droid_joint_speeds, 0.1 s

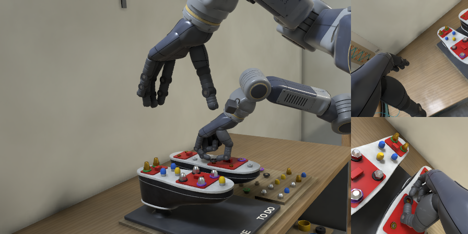R joints 22 52 -67 91 26 -80 40, 549 -40 153, -1 1 -100, 98 20 0, 9, tips 18 30 107, 18 62 109, 7 45 66, -10 41 59, -22 41 53. L joints -44 102 57 123 -81 -104 -77, 393 266 380, 0 0 -100, -100 0 0, 96, tips 15 12 123, 21 -106 124, 4 -106 125, -13 -107 122, -28 -104 102. Torso joints 675. Base. Camera 2 747 482, 64 -74 -20, -77 -64 -6

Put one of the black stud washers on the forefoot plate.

[0.01, -0.03, -0.02, 0.01, -0.03, 0.01, 0.01, 1.00, 0.000, 0.000, 0.000, 0.000, 0.000, 0.000, 0.000, 0.000, 0.000, 0.000, 0.000, 0.000, 0.000, 0.000, 0.000, 0.00, 0.00, 0.00, 0.00, 0.00, 0.00, 0.00, 0.00, 0.000, 0.000, 0.000, 0.000, 0.000, 0.000, 0.000, 0.000, 0.000, 0.000, 0.000, 0.000, 0.000, 0.000, 0.000, 0.000, 0.000, 0.000, 0.00]
